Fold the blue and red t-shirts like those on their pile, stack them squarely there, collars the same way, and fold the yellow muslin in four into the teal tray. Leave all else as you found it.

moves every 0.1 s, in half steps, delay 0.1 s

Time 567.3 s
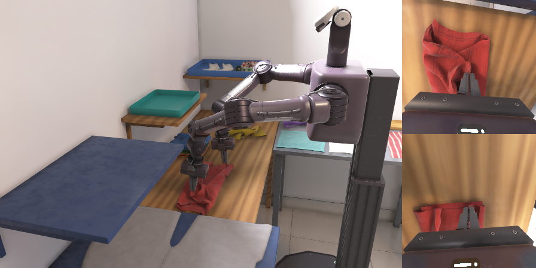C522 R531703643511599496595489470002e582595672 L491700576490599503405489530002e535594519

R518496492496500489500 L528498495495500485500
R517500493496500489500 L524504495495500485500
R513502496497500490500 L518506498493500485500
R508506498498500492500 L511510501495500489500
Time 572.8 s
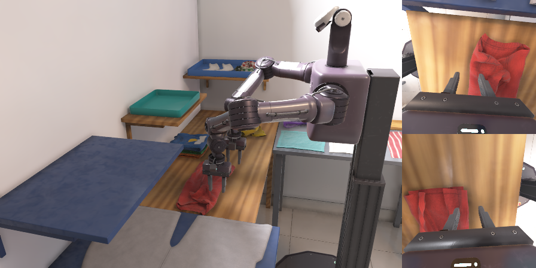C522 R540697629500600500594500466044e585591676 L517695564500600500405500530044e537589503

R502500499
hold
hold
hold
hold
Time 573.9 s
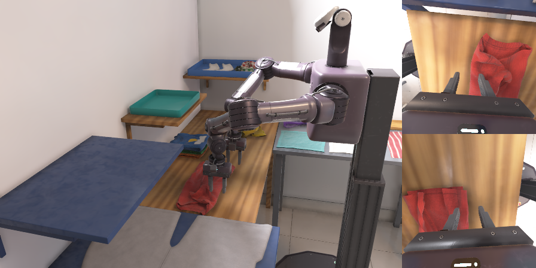C522 R540697629500600500594500467044e585591675 L517696564500600500405500530044e537589503

R502516499 L502518499
R500522500 L503522501
R499526503 L501528502
R499528503500500500500 L500532500
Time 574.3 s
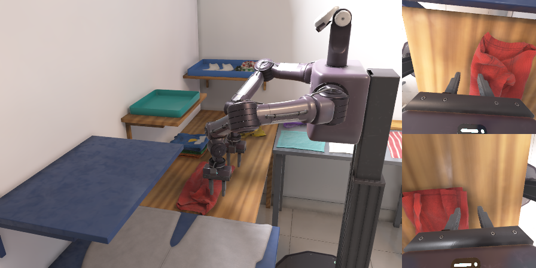C522 R540701629500600500594500466040e584593675 L517700564500600500405500530040e537591504

R500526500 L500530500
R500522500 L502526499
R502518499 L502518499
R503510501 L502512499e497504516
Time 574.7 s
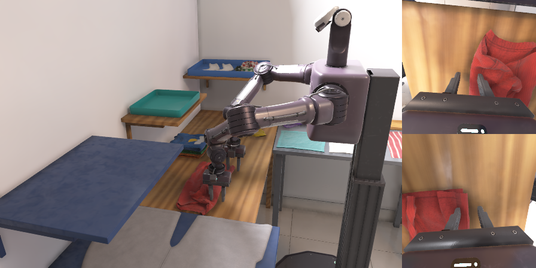C522 R540707629500600500594500467040e583596673 L517707564501600500405500530040e536595506

R503504501 L502506499
L503500501501502502500
hold
L502498499500500500500
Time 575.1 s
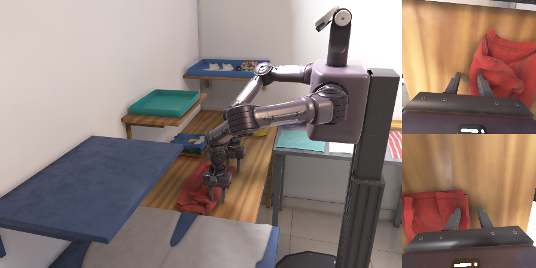C522 R539708629500600500594500467040e583597673 L517708565500600500405500531040e536595507

hold
R502500499 L502502499
L502504499
R502502499 L502504499
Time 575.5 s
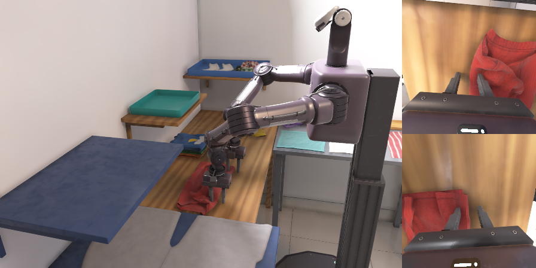C522 R539708629500600500594500467040e583597673 L517709565500600500405500531040e536595507

L502504499
L502504499
R503500501 L502504499
R503502501
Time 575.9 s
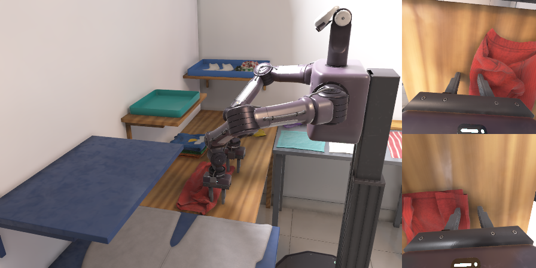C522 R539709629500600500594500467040e583598673 L517710565500600500405500531040e536596507

R502502499500500500486 L502504499500500500486
R496500501 L498504501
R490500503 L492504502
L494504502
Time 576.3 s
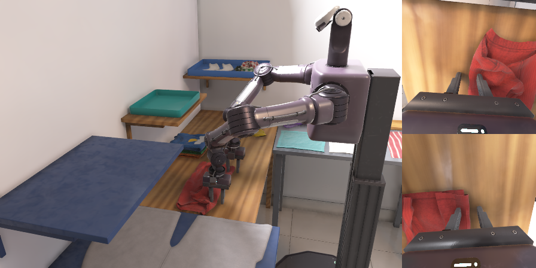C522 R539709630500600500594500467031e583598673 L516710565499600501405499530029e536596507

R498498501499500498488 L500502500499500498488
R496498501 L498504501
R492500502 L496504501
L496504501
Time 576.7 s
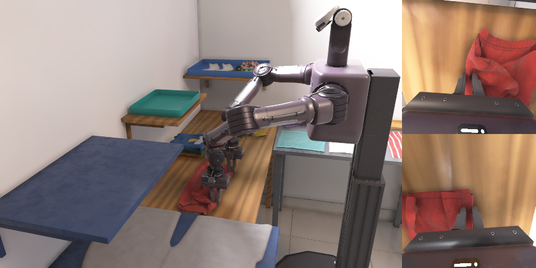C522 R537709630501600500594499466014e582598672 L515710565500600501405500531014e536596508

R498502501501500502493 L498504501498500501493
R494502502501500502493 L494504502498500501493
R491502505500500500495 L492504502
L494504502
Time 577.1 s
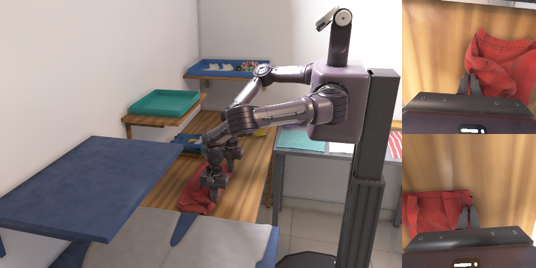C522 R536710630500600500594500467002e582598671 L513710566500600500405500531005e536596510

hold
R500502500
hold
hold
R502504499
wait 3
R506498500 L506500498
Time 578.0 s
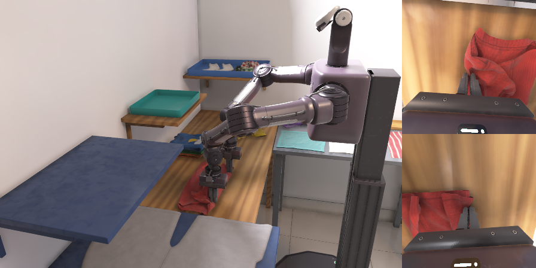C522 R535710631500600500594500466002e582599671 L513710566500600500405500531005e536596510

R512494498 L511496496502498499500
R520494496 L520496496
R527494494 L528496495500500500495
R536496493 L536496495
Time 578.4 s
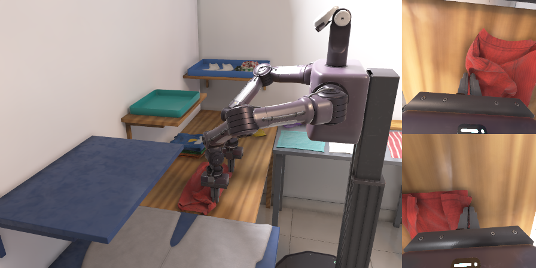C522 R538709630500600500594500466002e583598672 L515709565500600500405500530005e536596508

R540498494 L540498494
R540500494 L542500493
R539500492 L539500492
R539498492500498500500 L541498491
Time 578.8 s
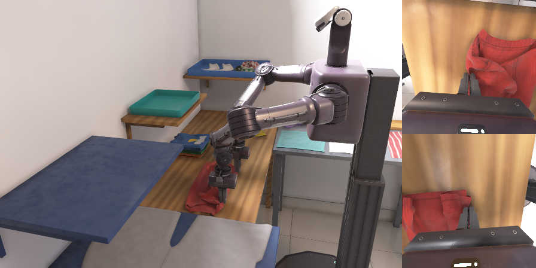C522 R546709629500600500594500467002e585598676 L523709564500600500405500530003e537596505

R541498491 L544498493
R542500493 L544500493
R542500493 L544500493
R544500493 L543500491e501500491
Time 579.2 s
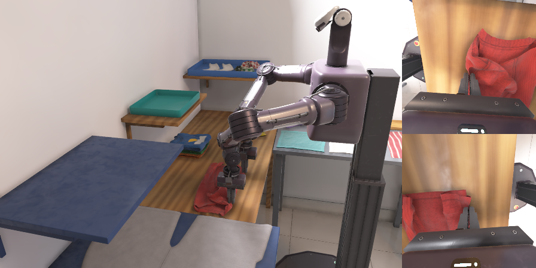C522 R554709627500600500595500467002e588599679 L532709562500600500405500530003e537597502

R544500493e507498508 L545500490e501498496
R544498495e506496506 L548498491
R544498493 L546498492
R544500493 L543500491
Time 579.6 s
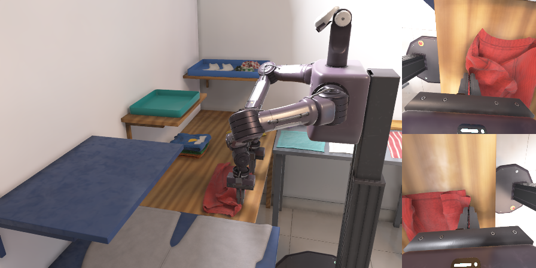C522 R564709625500600500595500467002e590598681 L542709560500600500405500530003e538597500

R536500495500498500500 L537500492
R528500495 L530500495
R520500496 L520500496
R510498499 L512500498
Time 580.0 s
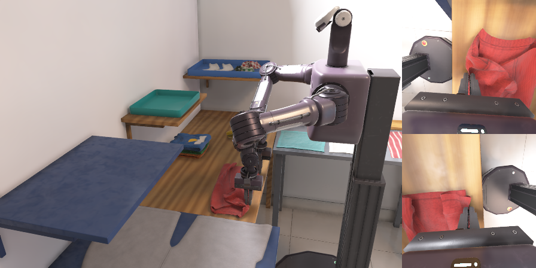C522 R571709624500600500595500468002e592599683 L549709559500600500405500530003e538598498

R504498499
L502498499
R502500499
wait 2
R502498499500500500520 L500500500500500500519
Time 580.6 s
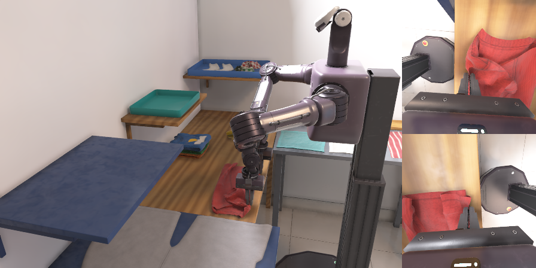C522 R571709624500600500595500468002e592599683 L550709559500600500405500530003e539598498

hold
hold
hold
hold
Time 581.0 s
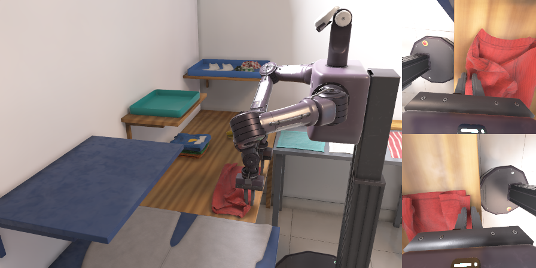C522 R571709624500600500595500468018e592599683 L550709559500600500405500530020e539598498

hold
hold
hold
R502500499
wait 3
R511498496 L513496496
R521494493500500500508 L524492495501500502508
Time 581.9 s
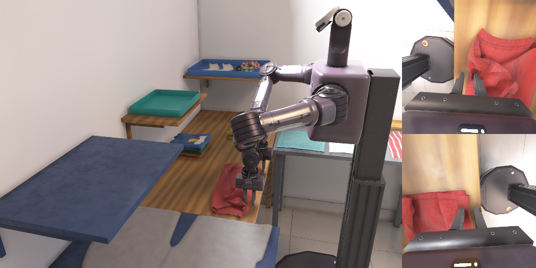C522 R572709624500600500595500468022e592600683 L550709559500600500405500530022e539598498

R519482494500498500500 L522480495501502502500
R511466495500494500524 L511466496500506500524
R503450497500490500500e498464501 L502450499500510500500
R499440496500486500500e499458503 L498440501500514500500
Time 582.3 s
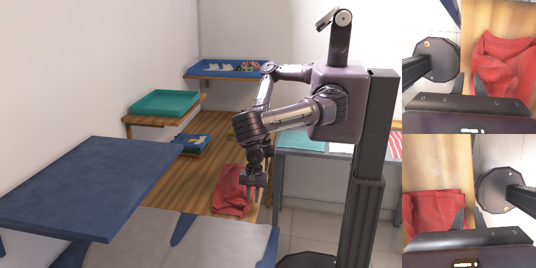C522 R575704623500600500596500471023e593598684 L553703558500600501406499533029e539596496

R496450495503480501500 L494450502500522500500
R495466491503472503500 L491466505499528498500e501470502
R491474486503470503500 L484476509501532497500
R491478486504470501500 L476478512501532497500
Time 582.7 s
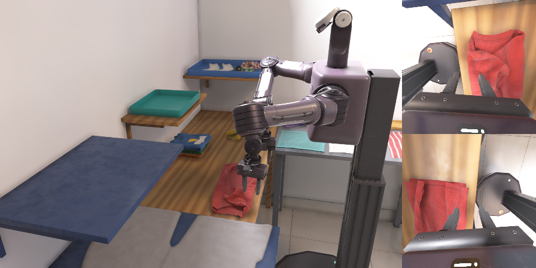C522 R573694621498600501599502488046e592591683 L551694559500600501413500549046e539589495

R490480482504468501500 L473480513502532499500
R487482479505468503500 L471482515502532499500
R488486476503470503500e477482474 L467484516501532497500
R488488474503470503500 L466486517502532499500
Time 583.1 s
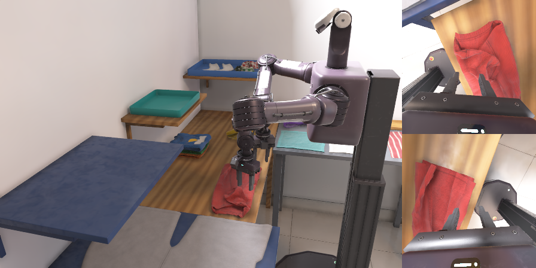C522 R570690617497600504599503512046e588588679 L545690562502600502428500569046e539586496

R488490474505470503500 L466490519502534499500
R488492474505468503500 L468492518502532499500
R487494473503468501500 L468494518502532499500
R487496473504470501500 L470496518502532499500
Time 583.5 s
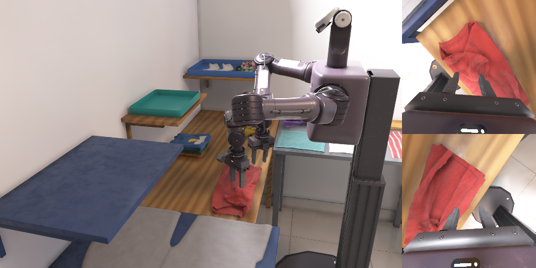C522 R567688611494600506593504535046e582585672 L537688566503600503447500585046e538583499

R489498472505470503500 L471498520503532497500
R489498470507468502500 L471498520503530497500
R486498469507468502500 L469498520504530499500e494492527
R487500466507468502500 L469498520504532499500e494494527
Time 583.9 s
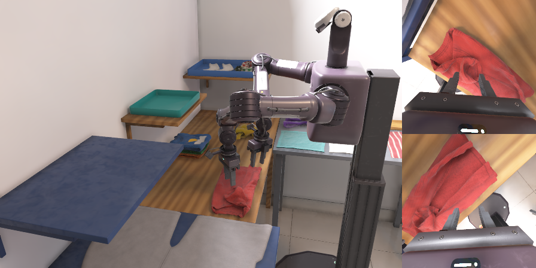C522 R564688605491599509582502557046e578584664 L530688570506600503469499595046e537582503

R487500464507470502500 L469498522506530498500e495496531
R486500461508470500500 L472500523505530496500
R485498459506468500500 L474498523504530499500
R485498459507468502500 L479498521504530499500
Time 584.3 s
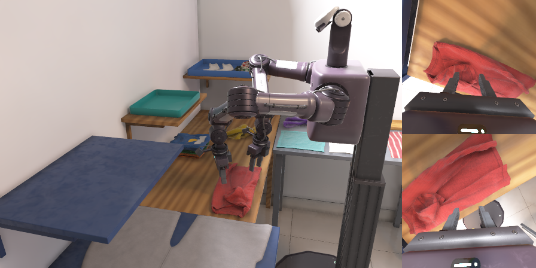C522 R560688596489599512567499575046e573583653 L522688575509599505492496600046e536581509

R484498457507468502500 L489498520504532499500
R484498455506468500500 L495498518504530499500
R483502451506472500500 L501502516504526499500
R482504449506476500500 L505504515504522499500
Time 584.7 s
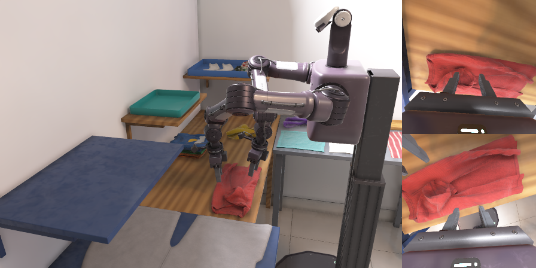C522 R556688587485598514547495588046e570583641 L520688579512599506515493599046e536580515

R484508448506480500500e495504437 L507508515504516501500
R485508452504482499500e498502446 L507508515504514501500
R491506463504486499500 L507506510503510501500
R495504476502492499500 L505504509501506502500
